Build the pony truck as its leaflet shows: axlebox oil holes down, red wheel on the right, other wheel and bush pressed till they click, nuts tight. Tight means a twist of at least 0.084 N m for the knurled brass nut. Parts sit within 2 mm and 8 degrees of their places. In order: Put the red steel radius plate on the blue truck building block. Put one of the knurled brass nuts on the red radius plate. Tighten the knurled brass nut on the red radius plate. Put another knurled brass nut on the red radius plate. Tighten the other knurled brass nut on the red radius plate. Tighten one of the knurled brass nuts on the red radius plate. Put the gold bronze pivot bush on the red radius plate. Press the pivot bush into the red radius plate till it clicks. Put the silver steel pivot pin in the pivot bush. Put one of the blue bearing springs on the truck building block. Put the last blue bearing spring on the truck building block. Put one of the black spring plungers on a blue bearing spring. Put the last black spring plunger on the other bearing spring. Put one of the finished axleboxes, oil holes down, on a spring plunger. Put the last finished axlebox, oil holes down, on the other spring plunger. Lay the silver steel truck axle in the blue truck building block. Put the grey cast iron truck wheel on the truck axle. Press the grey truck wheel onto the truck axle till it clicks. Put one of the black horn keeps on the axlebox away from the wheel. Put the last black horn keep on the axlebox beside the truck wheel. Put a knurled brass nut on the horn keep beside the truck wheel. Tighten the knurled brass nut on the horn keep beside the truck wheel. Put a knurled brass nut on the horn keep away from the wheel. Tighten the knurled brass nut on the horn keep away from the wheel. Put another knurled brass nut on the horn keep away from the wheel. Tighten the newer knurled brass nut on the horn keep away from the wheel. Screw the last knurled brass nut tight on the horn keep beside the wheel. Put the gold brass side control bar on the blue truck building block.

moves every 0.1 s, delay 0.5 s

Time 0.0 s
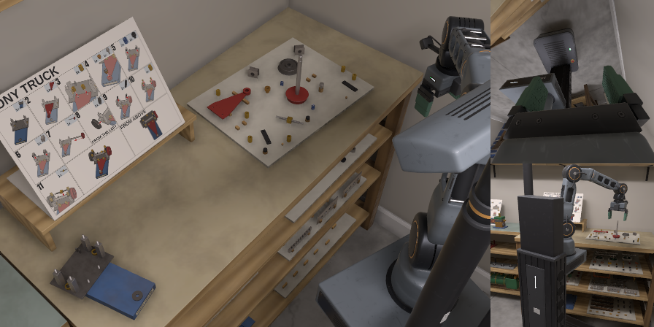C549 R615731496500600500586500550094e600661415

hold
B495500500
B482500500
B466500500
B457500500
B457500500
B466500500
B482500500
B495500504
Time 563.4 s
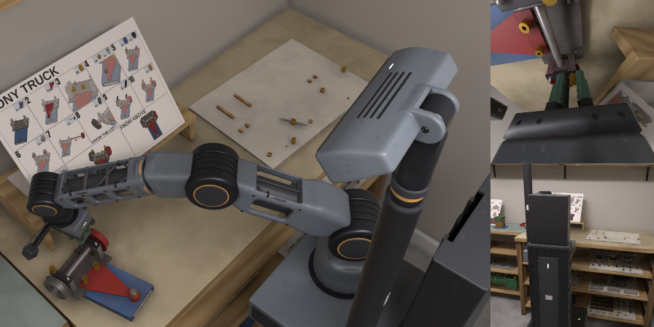C549 R408771432508598518410500544016e486704419

R489503490
R486506476
R491506477
R501502490
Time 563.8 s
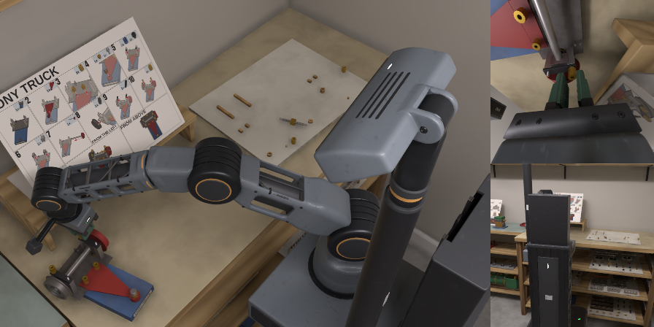C549 R409770435508598518410499544017e488701420

R511497511
R515493525
R510495522
R499498509
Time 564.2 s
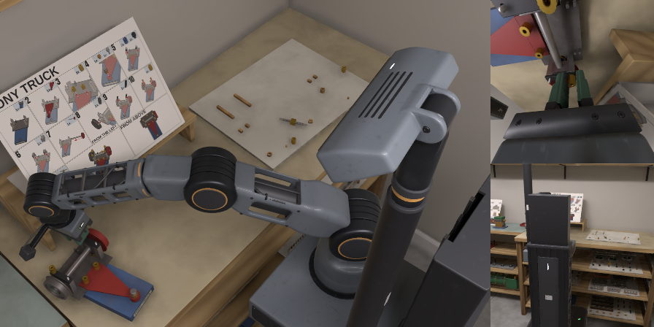C549 R406771430509598518410500544016e485706418

R489503490
R486506476
R491505477
R501502489
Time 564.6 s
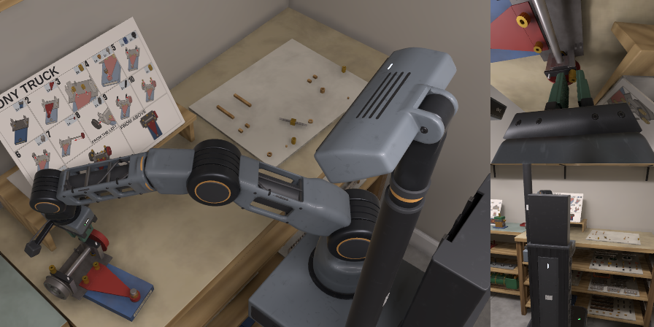C549 R409770435508598518410499544017e487702419

R512497511
R515493525
R509495523
R499498511
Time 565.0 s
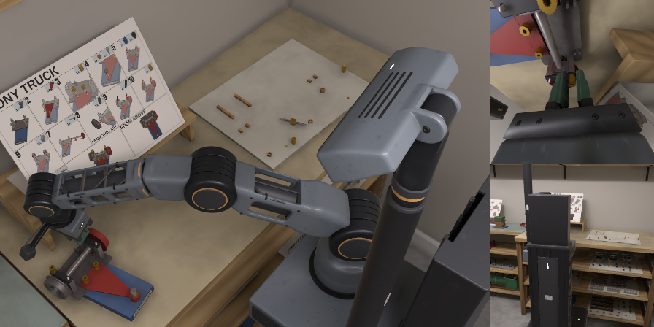C549 R406771430509598518410500544016e485706418

R488503489
R485506475
R489505480
R497503491
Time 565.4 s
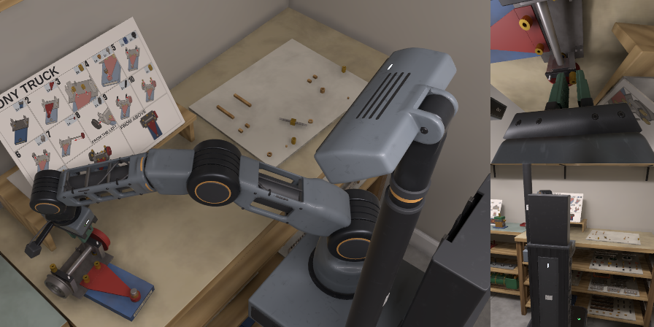C549 R410770435508598518410499543016e487701419

R504499504
R506497510
R504498508
hold
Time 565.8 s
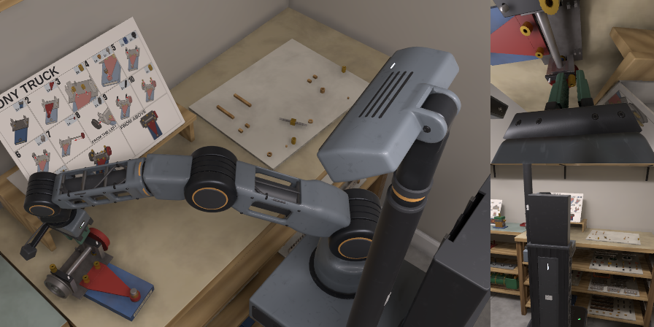C549 R406771431509598518410500544017e485706418

hold
R500500500
hold
hold
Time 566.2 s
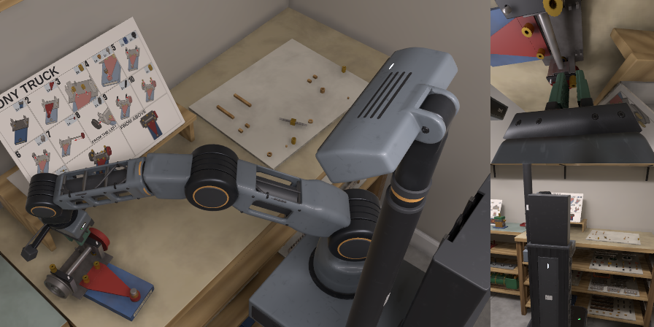C549 R408771432508598518410500544016e486704418

R500500501500496500500
R501500501500491500500
R501500501500484500500
R501500500500479500500
R501499501500477500500
R501500501500477500500
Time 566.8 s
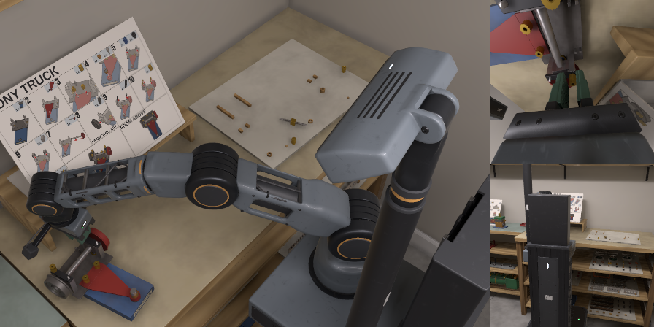C549 R408771433508598518410500544016e486704419

R500500501501482500500
R500500501501488500484
R500499500500494500500
hold
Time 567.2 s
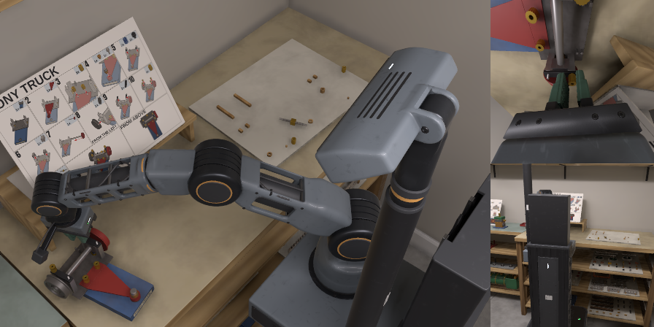C549 R408771433503598519402500520016e488701419

hold
R500501500500500500500
hold
hold
